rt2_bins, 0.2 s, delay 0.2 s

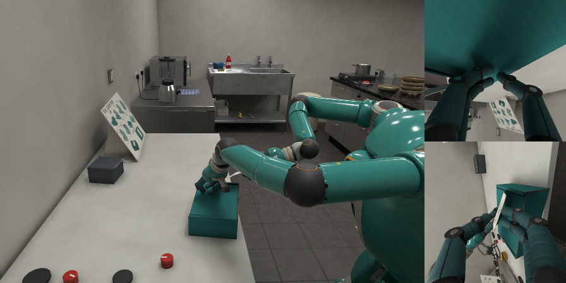R 512 11 152, 90 22 -38, -37 -7 -93, 16, tips 0 -16 145, 12 18 147, -12 15 147. L 632 101 96, 39 -37 -84, 71 70 2, 4, tips 0 11 145, 12 -10 146, -12 -9 146. Base. Camera 356 1001 636, 26 -90 -36, -96 -28 2

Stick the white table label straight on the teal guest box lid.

0 128 128 128 128 128 128 226 128 128 128 128 128 128 128 128 128 128 128 136 128 128 128 247 128 128 128 128 128 128 128 128 128 128 128 128
